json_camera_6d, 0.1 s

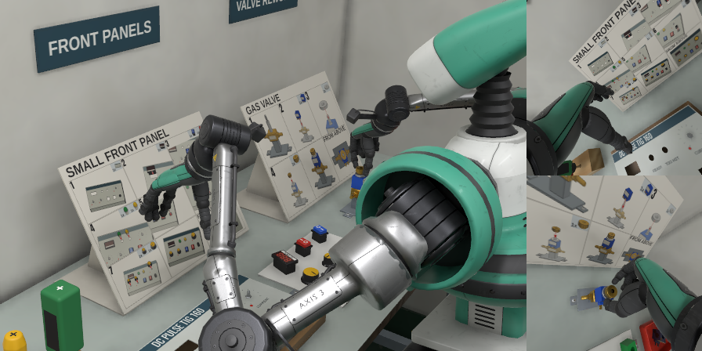R 242 -21 1700, -3 92 39, -39 -37 84, 19, tips 15 23 124, 15 71 125, 6 44 74, -10 40 66, -21 39 59. L -139 82 1198, -4 91 41, 78 29 -56, 96, tips 15 12 123, 21 -106 124, 4 -106 125, -13 -107 122, -28 -104 102. Base. Camera 779, 4 -91 -41
{"right": {"position": [0.242, -0.021, 1.700], "rotation": [-0.922, 0.131, -0.365, -0.387, -0.373, 0.844], "gripper": 0.019, "thumb": [0.015, 0.023, 0.124], "index": [0.015, 0.071, 0.125], "middle": [0.006, 0.044, 0.074], "ring": [-0.010, 0.040, 0.066], "little": [-0.021, 0.039, 0.059]}, "left": {"position": [-0.139, 0.082, 1.198], "rotation": [0.624, -0.294, 0.724, 0.780, 0.285, -0.557], "gripper": 0.096, "thumb": [0.015, 0.012, 0.123], "index": [0.021, -0.106, 0.124], "middle": [0.004, -0.106, 0.125], "ring": [-0.013, -0.107, 0.122], "little": [-0.028, -0.104, 0.102]}, "base": [0.000, 0.000, 0.000]}

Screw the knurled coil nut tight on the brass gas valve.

{"right": {"position": [0.243, -0.021, 1.701], "rotation": [-0.678, 0.272, -0.682, -0.734, -0.292, 0.613], "gripper": 0.019, "thumb": [0.015, 0.023, 0.124], "index": [0.015, 0.070, 0.125], "middle": [0.006, 0.044, 0.074], "ring": [-0.010, 0.040, 0.065], "little": [-0.021, 0.039, 0.059]}, "left": {"position": [-0.139, 0.082, 1.198], "rotation": [0.624, -0.294, 0.724, 0.780, 0.285, -0.557], "gripper": 0.096, "thumb": [0.015, 0.012, 0.123], "index": [0.021, -0.106, 0.124], "middle": [0.004, -0.106, 0.125], "ring": [-0.013, -0.107, 0.122], "little": [-0.028, -0.104, 0.102]}, "base": [0.000, 0.000, 0.000]}
